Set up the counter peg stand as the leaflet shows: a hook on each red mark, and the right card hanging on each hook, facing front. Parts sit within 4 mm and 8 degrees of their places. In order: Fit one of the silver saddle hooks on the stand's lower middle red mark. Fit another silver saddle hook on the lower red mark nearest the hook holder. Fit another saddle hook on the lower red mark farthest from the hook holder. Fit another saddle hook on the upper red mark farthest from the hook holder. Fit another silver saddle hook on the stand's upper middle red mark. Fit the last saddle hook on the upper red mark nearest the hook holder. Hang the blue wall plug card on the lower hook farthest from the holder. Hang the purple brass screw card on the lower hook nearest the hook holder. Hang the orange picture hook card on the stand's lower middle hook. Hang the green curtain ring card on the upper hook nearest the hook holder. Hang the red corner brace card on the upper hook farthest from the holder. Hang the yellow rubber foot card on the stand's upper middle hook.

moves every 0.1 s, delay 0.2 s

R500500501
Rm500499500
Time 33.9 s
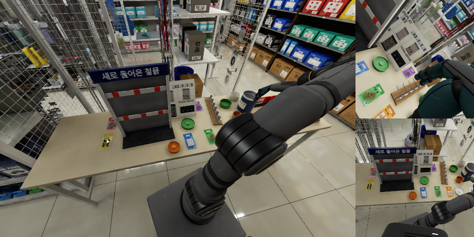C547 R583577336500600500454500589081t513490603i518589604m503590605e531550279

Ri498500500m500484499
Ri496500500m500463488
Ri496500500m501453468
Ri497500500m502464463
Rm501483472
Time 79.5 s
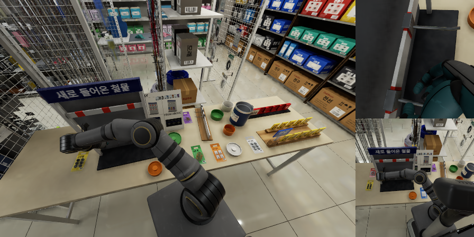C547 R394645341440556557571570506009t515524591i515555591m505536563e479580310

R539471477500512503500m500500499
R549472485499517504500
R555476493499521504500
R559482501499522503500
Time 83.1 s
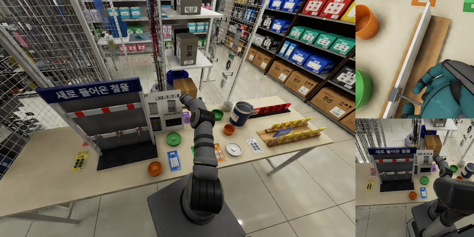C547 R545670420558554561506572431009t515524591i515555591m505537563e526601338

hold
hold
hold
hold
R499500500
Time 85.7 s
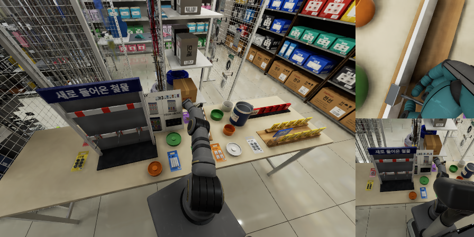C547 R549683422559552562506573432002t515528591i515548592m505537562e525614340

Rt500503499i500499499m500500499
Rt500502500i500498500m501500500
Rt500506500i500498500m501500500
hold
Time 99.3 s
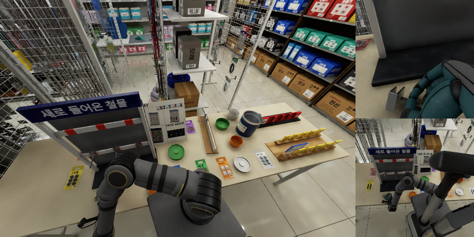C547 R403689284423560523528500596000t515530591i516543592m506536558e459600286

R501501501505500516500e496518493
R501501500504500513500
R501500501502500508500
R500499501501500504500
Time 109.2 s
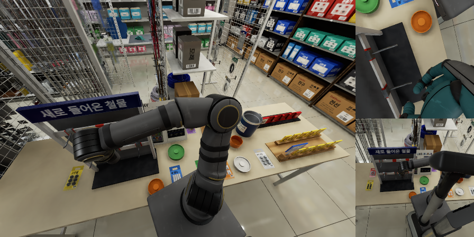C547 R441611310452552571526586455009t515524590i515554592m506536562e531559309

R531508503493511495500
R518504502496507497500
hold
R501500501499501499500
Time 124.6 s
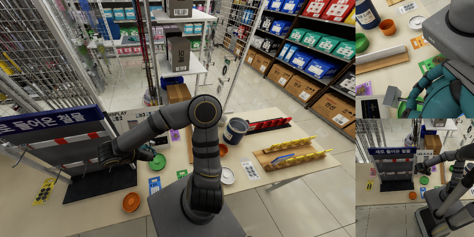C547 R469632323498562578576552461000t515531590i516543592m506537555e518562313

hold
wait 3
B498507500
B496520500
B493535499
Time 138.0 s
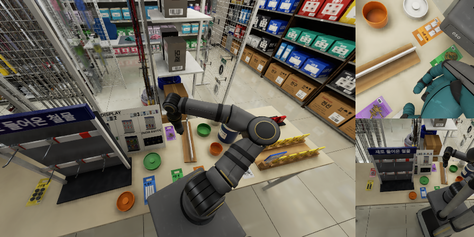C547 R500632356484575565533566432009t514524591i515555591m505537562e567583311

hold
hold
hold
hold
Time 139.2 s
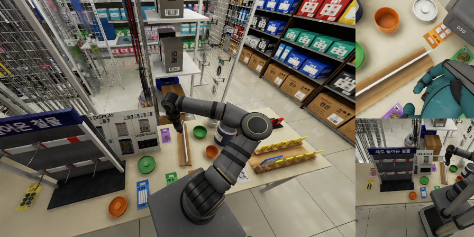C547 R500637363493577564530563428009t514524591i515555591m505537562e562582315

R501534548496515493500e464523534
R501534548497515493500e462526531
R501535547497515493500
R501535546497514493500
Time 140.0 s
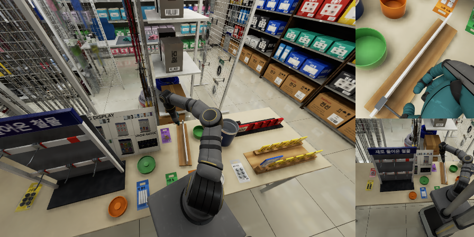C547 R502662397527581552511551415009t514524591i515555591m505537562e534599337

R501518506501502499500
hold
hold
hold
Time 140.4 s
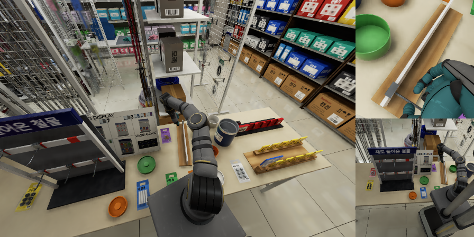C547 R503672403534580549507550413009t514524591i515555591m505537562e524608339

hold
R500508497
R501517494
R503523496
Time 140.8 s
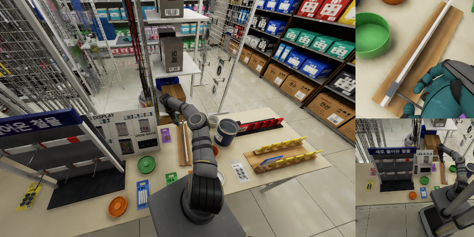C547 R502673403534580549507550414009t514524591i515555591m505537562e525608339

R504523500
R504519504499500500500
R504514505
R503508504
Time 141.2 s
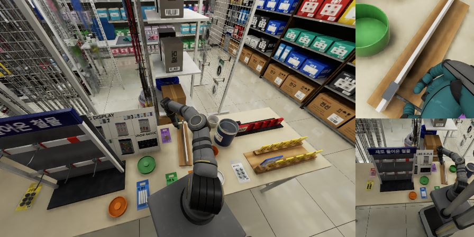C547 R504681402534580549507550414009t514524591i515555591m505537562e525611339

hold
hold
hold
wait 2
Rt500505500i500496501
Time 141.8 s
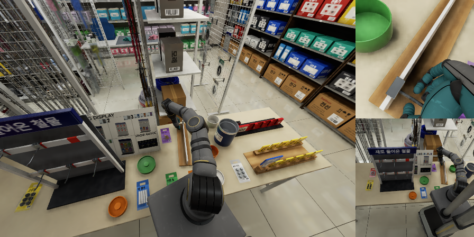C547 R504683403534580549507550413009t514524591i515555591m505537562e523613340

hold
Ri500495500
Ri501494500
Ri501495500
Rt500501500i500495500
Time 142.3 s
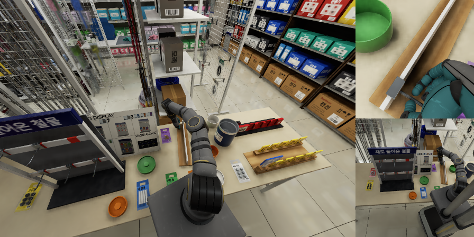C547 R504683403534580549507550413002t514528591i515550592m505537562e523613340

Rt500503499i500495499
Rt500504499
Rt500502500i500499500
Rt501501499i501498499m500500499
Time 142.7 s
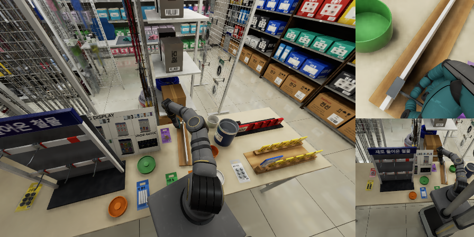C547 R504683403534580549507550413000t514530591i516545592m505537562e523613340

Rt501503498i501496498m500500497
hold
R500499500t500504498i500496498m500500497e502503500
R500496500m500500497
R500492500
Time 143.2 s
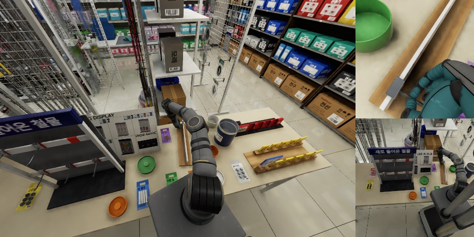C547 R504683403534580549507550413000t515531590i516544592m506537560e524613340

R500486500i501496498m500500497
R500481500
R500477500
R500479500m500501498
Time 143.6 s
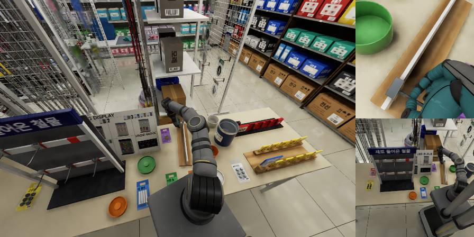C547 R504679403534580549507550413000t515531590i516544592m506537556e525612339

R500487500
Rt501503499i500497498
Rt501502499
Ri500498499m500499501
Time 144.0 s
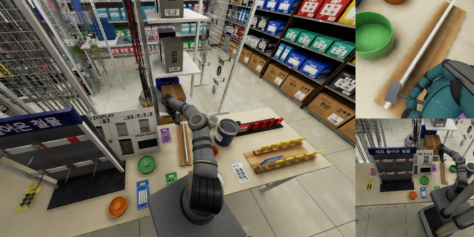C547 R504674403534580549507550414000t514531590i516544592m506538554e525609339

Rm500499502
hold
Rm500500502
R501500500
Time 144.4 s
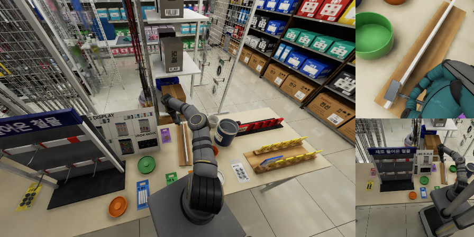C547 R504674403534580549507550413000t515530590i516544592m506537556e525609339

hold
hold
hold
R515500500
R528501501501500500500
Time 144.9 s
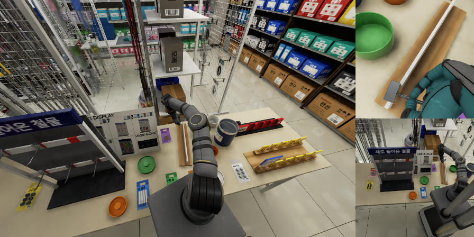C547 R504674403534580549507550413000t515530590i516544592m506537557e525609339

R536504502
R533508502e523503497
R523512501
R513513500
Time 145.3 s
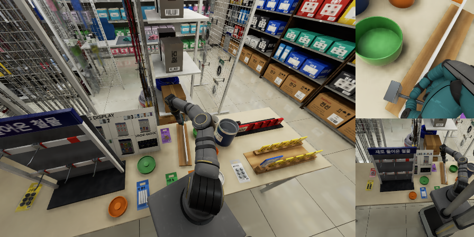C547 R513675404534580550507550414000t515530590i516544592m506537557e533608338

R504511500t500501500
R501509500m500500501
R500507500
R500506500t500502499
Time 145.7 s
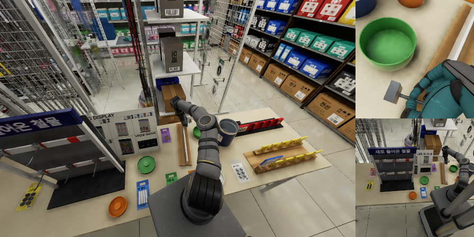C547 R518679404534580550507550414000t515530590i516544592m506537557e535610338

hold
Rt500502499
hold
hold
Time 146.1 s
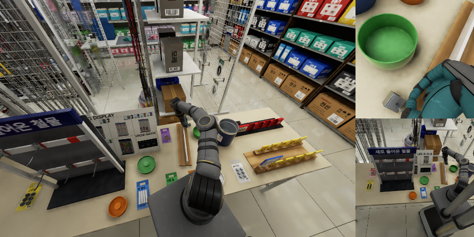C547 R518681404534580550507550414000t515531590i516542591m506537558e534611338

hold
R502487496499500503500m500500501
R504474491497500506500t500498500i500504500m500500502
R503465482494499510500t500494501i499510500
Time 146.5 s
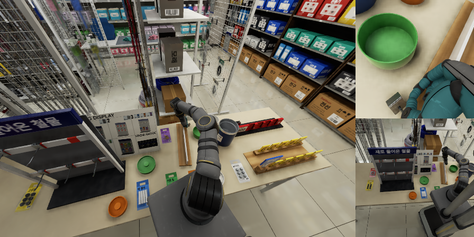C547 R518681404534580549507550414000t515532590i516542591m506537558e535610338

R499466474491499514500t500492502i499512501m500500502
R492471469490499517500t500494501m500500503e531487487
R487477468489499519500t500497500i499504500
R480483469489498520500
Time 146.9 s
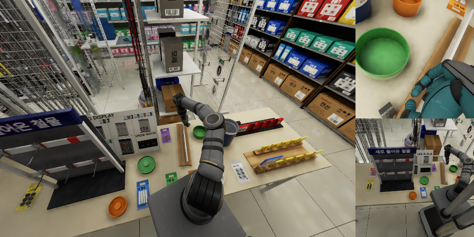C547 R518672398524586545503545411004t515527591i515550591m506537560e542604335

R474488471489498520500
R468493475489498519500
R467496481490499516500
R476499489493499511500
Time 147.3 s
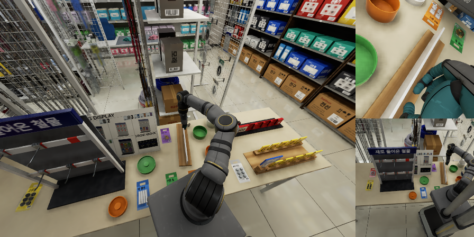C547 R510665385499595532494532405008t515524591i515554591m506537562e552603331

R488499495
hold
hold
hold
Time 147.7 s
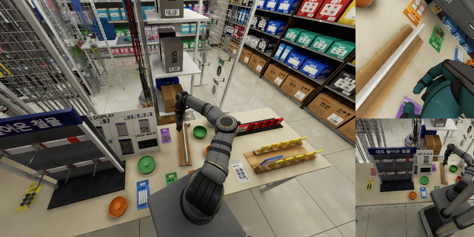C547 R502664381487596525492524403008t515524591i515554591m506537562e552605332

B500499500
B500492500
B500480500
B500466500
B500454500
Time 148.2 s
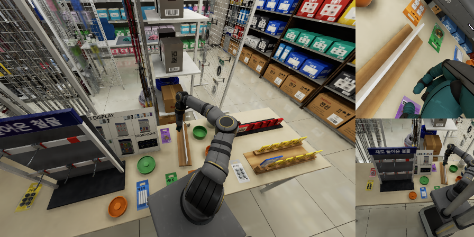C547 R502664381487596525492524403008t515524591i515554591m506537562e554605333

B500444500
B500439500
B500438500
B500441500
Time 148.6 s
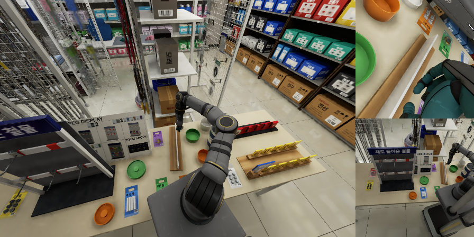C547 R502664381487596525492524403008t515524591i515554591m506537562e555605333

R499500500 B500447500
B500456500
B500469500
B500483500
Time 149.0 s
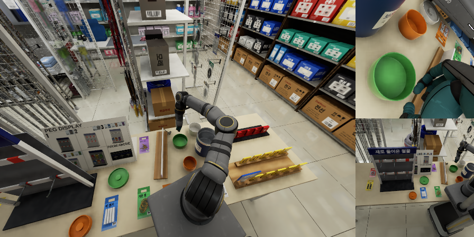C547 R501664381487596524492523403008t515524591i515554591m506537562e553605332

hold
hold
hold
hold
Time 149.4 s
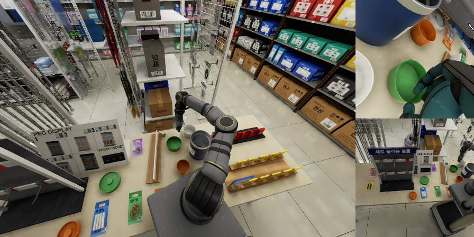C547 R501664381487596524492524403008t515524591i515554591m506537562e551605332

R498500500
R488504499497501504500
R477509498494503508500
R466512499491504511500
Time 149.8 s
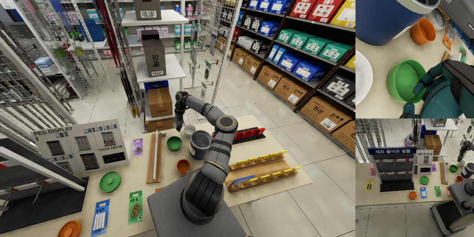C547 R501664381487596524492523403008t515524591i515554591m506537562e551605332

R460512501490505513500
R457512504490506514500
R457512507491507514500
R461514507492507512500
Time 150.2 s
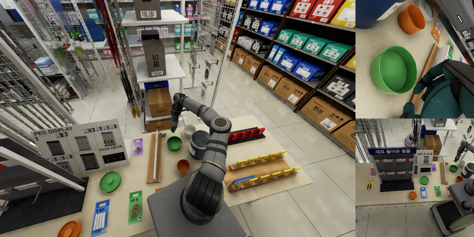C547 R489668381475596515485511402008t515524591i515554591m506537562e544612336

R466516506493506511500
R476519504495505508500
R486520503497503505500
R494515501
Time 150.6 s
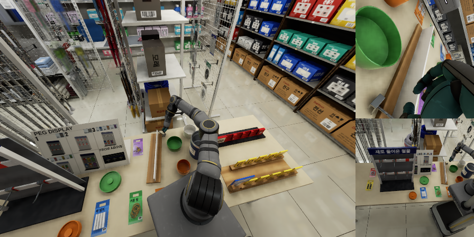C547 R475674383461592507476498403008t515524591i515554591m506537562e534620338

hold
hold
hold
R497507502499500499500
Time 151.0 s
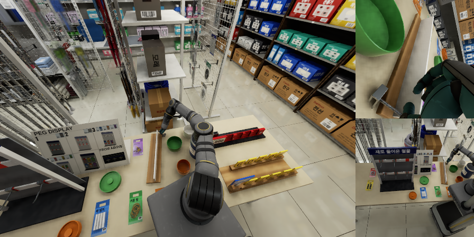C547 R472679383459591506474495403008t515524591i515554591m506537562e532622338

R495516503499499499500
R493522503499498498500
R494522502
R494518502
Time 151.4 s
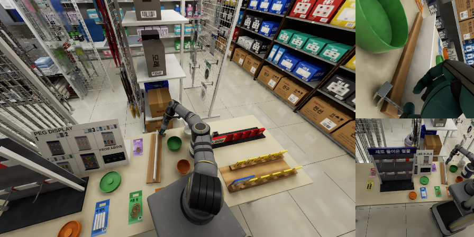C547 R471683384460591505475494403008t515524591i515554591m506537562e526624339

R495514501
R497508501
hold
hold
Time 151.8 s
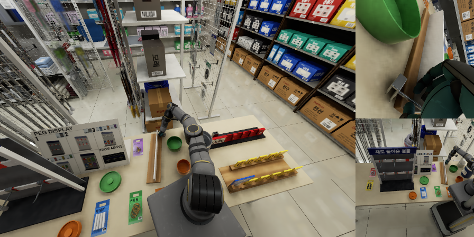C547 R469689384461592505476495403008t515524591i515554591m506537562e520627338

hold
Rt500503500i500498500
Rt500505500i501495500
hold
Ri501495500
Ri500495500
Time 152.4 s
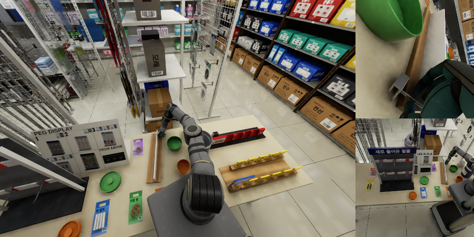C547 R469689384461592505476495403003t515528591i515551591m506537562e520627338

hold
Rt500502500i500495500
Rt500504500i501495500
Rt500500499i500500499
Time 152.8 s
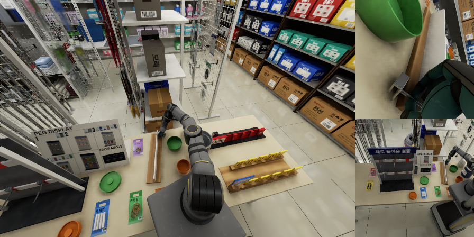C547 R469689384461592505476495403000t515529591i516546592m506537562e520627338

Rt500502498i500499498m500500499
Ri500498498m500500497
Rt501504498i501497498
Rt500503499i500497499m500500497
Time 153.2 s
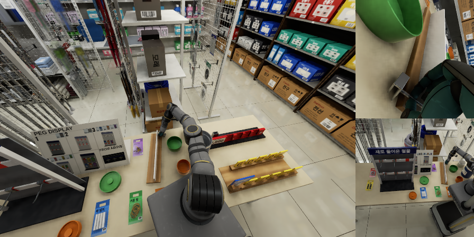C547 R469689384461592505476495403000t515530590i516545591m506537561e520627338

R500497500m500500497
R501494501
R502489502t500503499m500500497
R504484502
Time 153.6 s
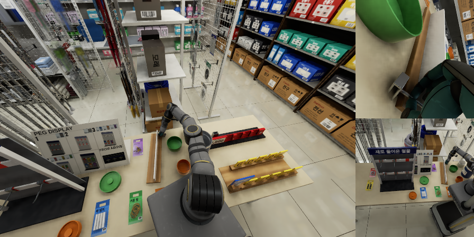C547 R469688384461592505476495403000t515531590i516544591m506537557e520627338

R505477502
R506473502i501497499m500501498
R506473502e510491501
R506475502
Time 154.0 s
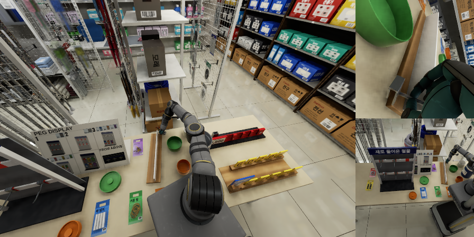C547 R470682385461592505476495403000t515531590i516544591m506537555e522625339

R504484501
R502492500
hold
hold
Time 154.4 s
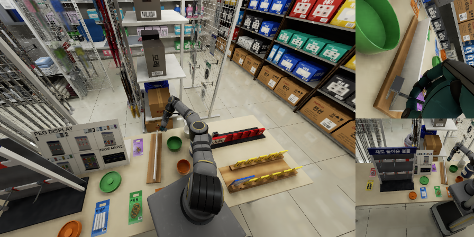C547 R472675386461592505476495403000t515531590i517544592m506538554e525621339

hold
R498491498503497499500
R495482496506494497500
R491475492509491495500
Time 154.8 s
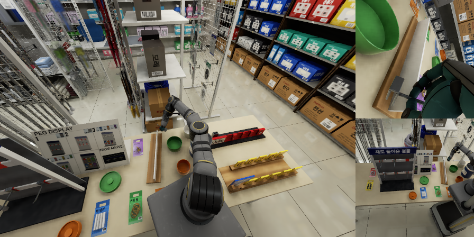C547 R472674385461592505477496403000t515531590i517544592m506538554e526621339

R488474487512488494500
R485472481515485493500
R483471476517483492500
R481471469518481491500
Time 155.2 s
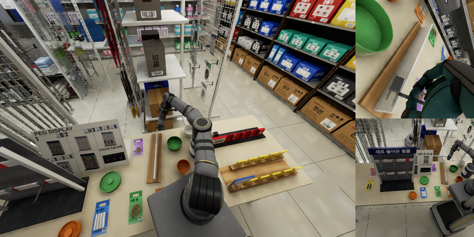C547 R468665382466593514491511401000t515531590i517544592m506538554e530612339

R480473464519480490500
R481475458520480490500t501504499i500496498e503467493
R482478454521479490500e500468492
R483481448521479490500e497468491
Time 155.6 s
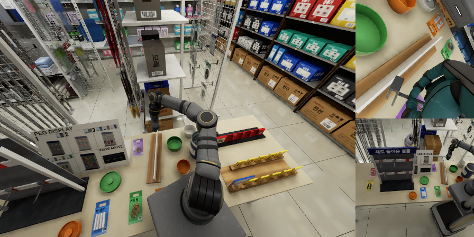C547 R461655370472592529517534408000t515531590i516544592m506538554e532600337

R484483442521479489500e491467490
R486487436521479489500e486467488
R488491432520479489500e480469487
R492495431518481490500e476472487
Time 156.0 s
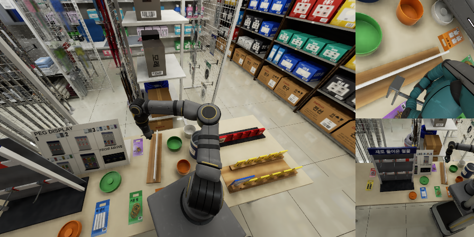C547 R455649350474585546545553428000t515531591i516544592m506538554e530588333

R494498434516483491500e472476488
R497501441513486493500e471481489
R498503451510489495500e472487490
R500502469506494497500
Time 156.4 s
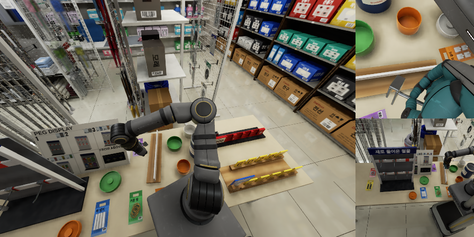C547 R453647329472577557563560451000t515531591i516544592m506538554e523580330

hold
hold
hold
hold
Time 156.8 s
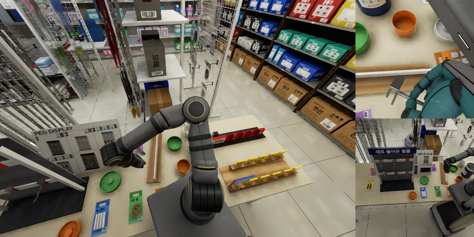C547 R453648319471573561569561460000t515531591i516544592m506538554e516576327

hold
B500501500
B498506500
R500500500 B496513500
B495521500
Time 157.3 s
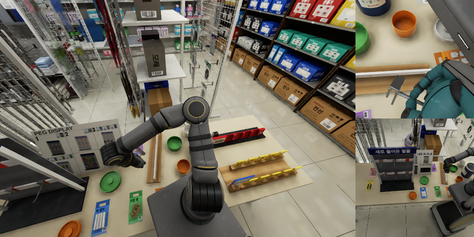C547 R452648319471574561569561460000t515531591i516544592m506538554e515576327

B493528500
B491535500
B489541501
B488546501
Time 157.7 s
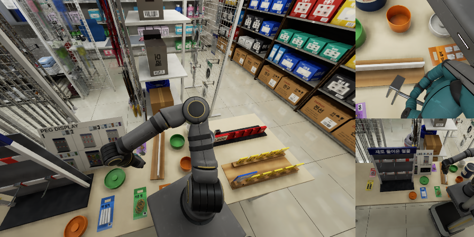C547 R452648318471574561569560460000t515531591i516544592m506538554e514576325

B486551500
B485557500
B484561501
B483565501
